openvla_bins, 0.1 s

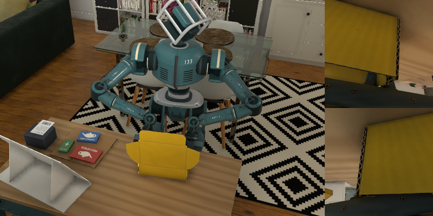R -107 259 1743, -22 97 -9, 97 22 -8, 32. L 125 277 1707, -13 99 -10, 98 11 -14, 9. Base. Camera 1252, 1 -82 -58

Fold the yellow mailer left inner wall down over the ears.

128 128 128 128 128 128 75 128 128 128 128 128 128 0 128 128 128
